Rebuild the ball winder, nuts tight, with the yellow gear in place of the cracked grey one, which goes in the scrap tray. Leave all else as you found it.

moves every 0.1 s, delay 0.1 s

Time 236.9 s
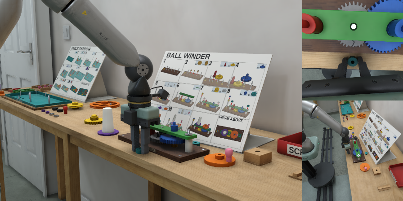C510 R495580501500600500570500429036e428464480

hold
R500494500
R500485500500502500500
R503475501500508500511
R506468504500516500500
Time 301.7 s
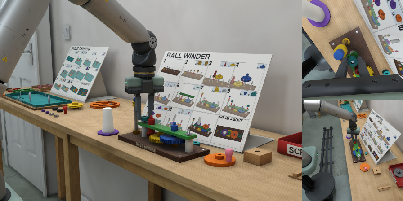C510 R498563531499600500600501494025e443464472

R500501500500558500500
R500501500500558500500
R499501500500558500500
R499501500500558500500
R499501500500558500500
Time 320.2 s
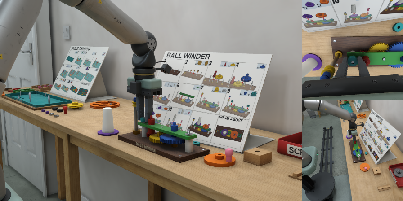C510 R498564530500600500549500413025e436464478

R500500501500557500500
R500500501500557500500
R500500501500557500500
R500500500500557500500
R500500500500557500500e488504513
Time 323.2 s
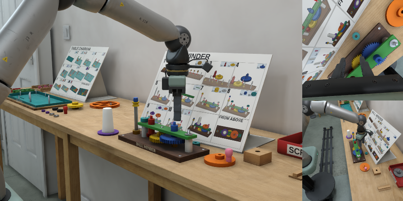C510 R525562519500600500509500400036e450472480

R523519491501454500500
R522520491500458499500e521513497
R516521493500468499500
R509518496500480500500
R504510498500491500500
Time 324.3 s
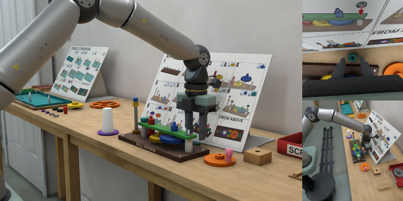C510 R535575515500600500571500429036e462479478

R500512500
R500512500
R500508500
R500504500
hold
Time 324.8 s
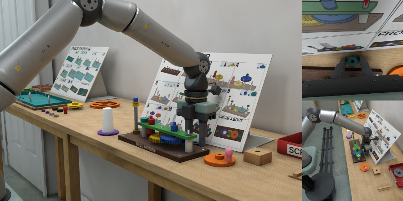C510 R535580515500600500570500429036e463481478

hold
R500500500500500500464
hold
hold
hold
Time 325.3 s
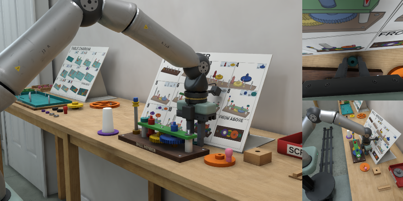C510 R535580515500600500570500429025e463481478

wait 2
R500489499500497500500
R500477498500492500500
R498471494500480500500
R497472489500467500500
R496476486500459500500
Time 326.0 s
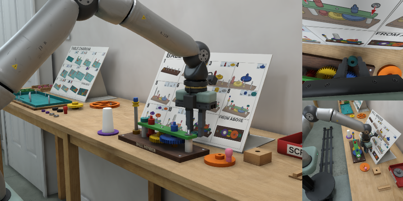C510 R534568512500600500589500454025e460476473

R495481486500456500500
R495486486499455500500
R495489485499454500500
R495491485500454501500
R495491485500454501500
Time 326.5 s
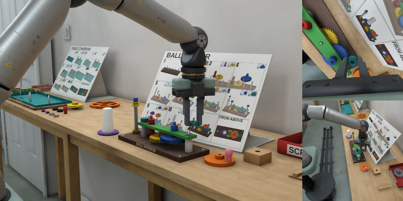C510 R532561504500600500592500538025e459470462

R496492486500454500500
R496493486500454500500
R496494485500454500500
R495495485500455500500
R495497487500456500500
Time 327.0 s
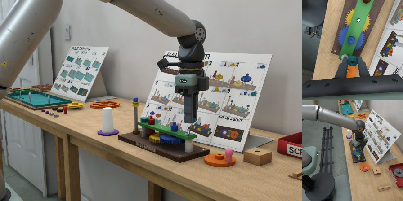C510 R529557496500600499529501596025e457466453

R496499488500460500500
R497502490500470501500
R498505494500481501500
R499505498500491500500
hold
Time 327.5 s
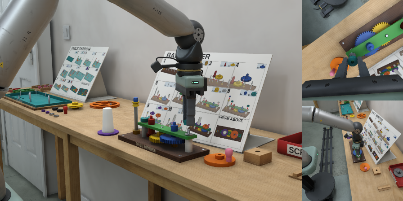C510 R528558492500600499481501598025e457465448

hold
hold
R501505500
R501510500
R500512500
R500510500500504500500
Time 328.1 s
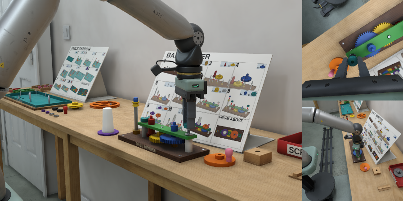C510 R528561492500600499481501598025e458466448

R500506500500525500500
R500502500500547500500e494498513
R500501500500556500500
R500501500500558500500
R500501500500559500500
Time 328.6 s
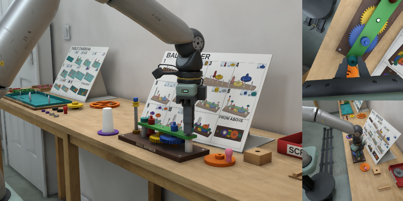C510 R528563492500600500549500587025e456465454

R500501500500558500500
R500501500500558500500
R500501500500558500500
R500501500500558500500
R500501500500558500500
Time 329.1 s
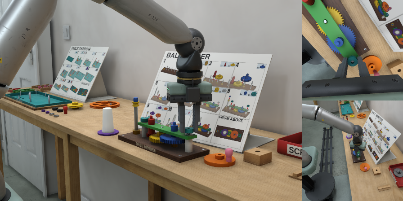C510 R528563492500600500599500483025e453465460

R500501500500558500500
R500501500500558500500
R500501500500558500500
R500501500500558500500
R500501500500557500500
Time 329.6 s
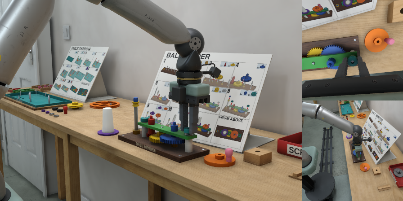C510 R528563492500600501538501408025e450465466

R500501500500558500500
R500501500500558500500
R500501500500558500500e494504517
R500501500500558500500
R500501500500558500500
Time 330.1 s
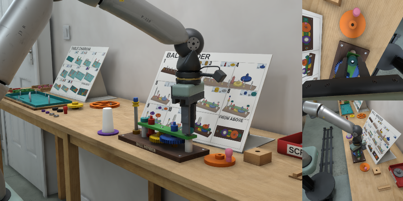C510 R528563492500600500434500425025e447467474

R500501500500558500500
R500501500500558500500
R500501500500558500500
R500501500500558500500
R500501500500558500500
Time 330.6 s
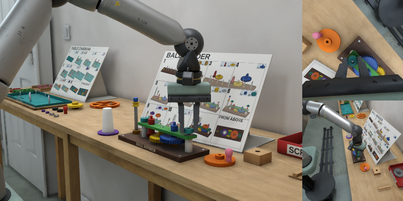C510 R528563492500600500403500526025e444470483

R500501500500554500500
R500501500500533500500
hold
R500501500500501500500
hold
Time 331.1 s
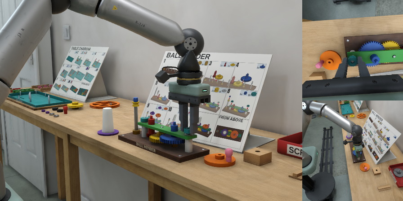C510 R528563492500600500437500578025e443473487

R500501500500496500510
R500500500500475500507
R500500500500453500500
R500499499500444500500
R500499500500442500500
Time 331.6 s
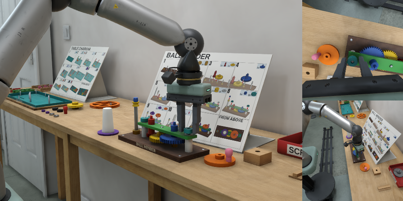C510 R528563492500600500408500540032e445470482

R500499500500442500500
R500500500500442500500e504496487
R500500500500442500500
R500500500500442500500
R500500500500442501500
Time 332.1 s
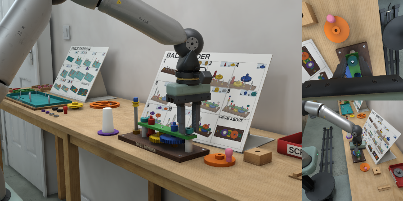C510 R528563492501600500424501435032e447467473

R500500500500442501500
R500500500500442500500
R500500500500442500500
R500500500500442500500
R500500500500442500500
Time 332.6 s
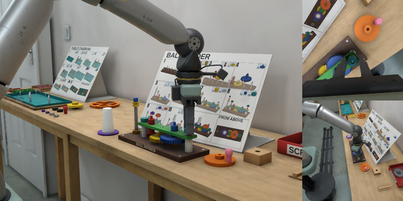C510 R528563492500600500536500407032e450466466

R499500500500442500500
R500500500500442500500
R500500500500442500500
R500500500500442500500
R500500500500442500500
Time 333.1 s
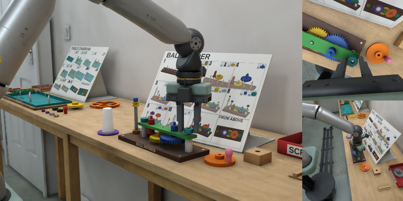C510 R528563492500600500598500481032e453465459

R500500500500442500500
R500500500500442500500
R500500500500442500500
R500500500500442500500
R500500500500450500481e504501494
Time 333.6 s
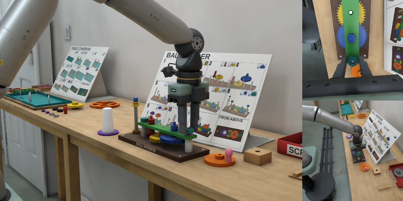C510 R528563492500600500560500580032e456465452

R500500500500492500500
R500500500500536500500
R500500500500555500500
R500500500500558500500
R500500500500558500500
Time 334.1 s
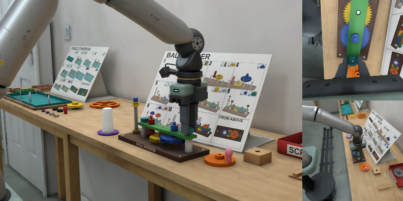C510 R528563492500600500581500559025e455465456

R500500500500558500500
R500500500500558500500
R500500500500558500500
R500500500500558500500
R500500500500558500500
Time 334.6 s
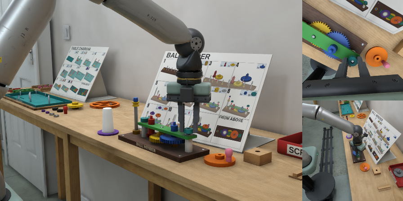C510 R528563492500600500588500453025e452465462

R500500500500558500500
R500500500500558500500
R500500500500559500500
R500500500500559500500
R500500500500558500500
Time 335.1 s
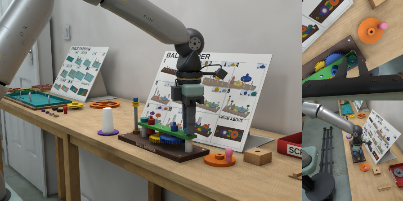C510 R528563492500600500496500400025e449466469

R500500500500558500500e494503517
R500500500500558500500
R500500500500558500500
R500500500500558500500
R500500500500558500500
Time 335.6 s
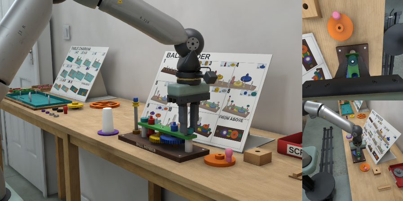C510 R528563492500600500408500460025e446468477

R500500500500558500500
R500500500500558500500
R500500500500558500500
R500500500500554500500
R500500500500533500500
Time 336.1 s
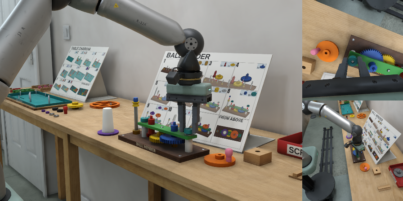C510 R528563492500600500423500564025e443472486

R500500500500511500500
hold
hold
R500500500500475500510
R500500500500450500507
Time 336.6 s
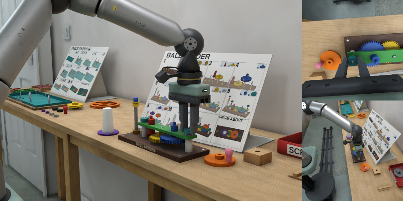C510 R528563492500600500426500567035e444472486

R500500500500443500500
R500500500500442500500
R500500500500441500500
R500500500500442500500
R500500500500442500500
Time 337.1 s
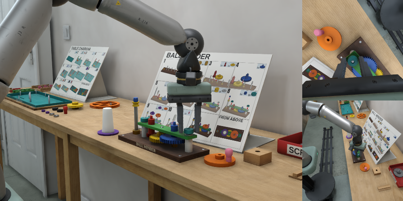C510 R528563492500600500404500474032e446468476

R500500500500442500500e504497488
R500500500500442500500
R500500500500442500500
R500500499500442500500
R500500500500442500500
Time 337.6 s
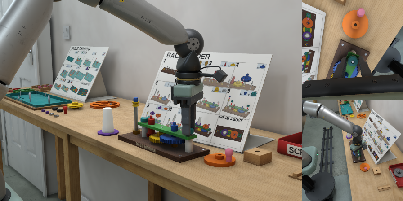C510 R528563492500600500493500400032e449466469

R500500500500442500500
R500499500500442500500
R500500500500442500500
R500500500500442500500
R500500500500442500500
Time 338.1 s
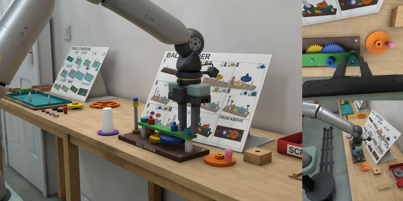C510 R528563492500600501581500441032e452465461

R500500500500442500500
R500500500499442500500
R500500500499442500500
R500500500500442500500
R500501500500442500500
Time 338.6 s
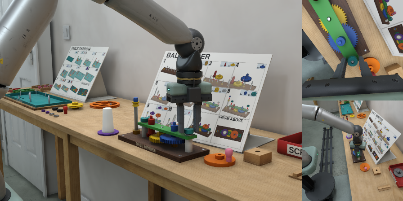C510 R528563492500600499588501547032e455465455

R499501500500442500500
R500500500500450500481
R500499500500492500500
R500500500500536500500e495499510
R500500500501555500500
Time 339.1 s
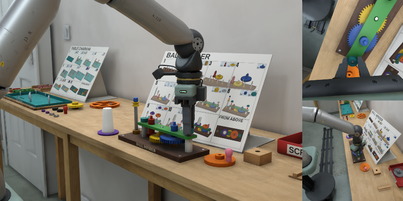C510 R528563492500600499547501588025e456465453

R500500500500559500500
R500500500500559500500
R500500500500558500500
R500500500500558500500
R500500500500558500500
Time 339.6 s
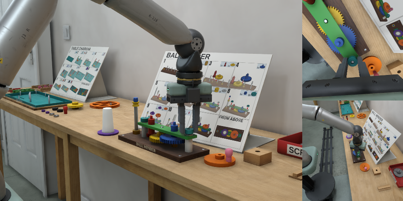C510 R528563492500600500600500496025e453465460

R500500500500558500500
R500500500500558500500
R500500500500558500500
R500500500500558500500
R500500500500558500500
